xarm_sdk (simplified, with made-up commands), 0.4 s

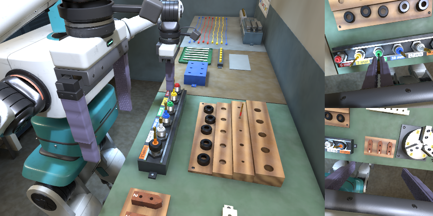R 306 -256 328, 0 0 -100, 0 -100 0, 128. L 315 180 171, 0 0 -100, 3 -100 0, 7. Base. Camera 479 -535 581, -22 79 -57, 97 25 -2
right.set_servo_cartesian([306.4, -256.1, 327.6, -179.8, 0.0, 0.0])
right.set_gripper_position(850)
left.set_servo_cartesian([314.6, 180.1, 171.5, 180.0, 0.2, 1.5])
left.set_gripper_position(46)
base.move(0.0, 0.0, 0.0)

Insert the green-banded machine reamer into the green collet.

right.set_servo_cartesian([306.5, -256.1, 327.6, -179.9, 0.0, 0.0])
left.set_servo_cartesian([314.9, 180.5, 131.8, 179.9, 0.1, 1.4])
left.set_gripper_position(0)
